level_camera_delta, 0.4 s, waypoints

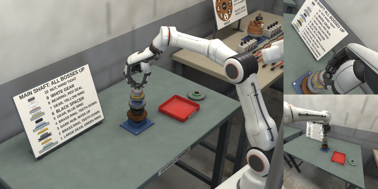R -9 949 1583, 0 100 0, -95 0 30, 26, tips 21 41 176, 34 89 178, 9 89 177, -14 57 91, -30 55 82. Base. Camera 1202, 1 54 84, 100 -1 0

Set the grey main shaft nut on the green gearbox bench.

R499500499500496500484t501514496i499494498m500494498r500500494l501501495 B500500500
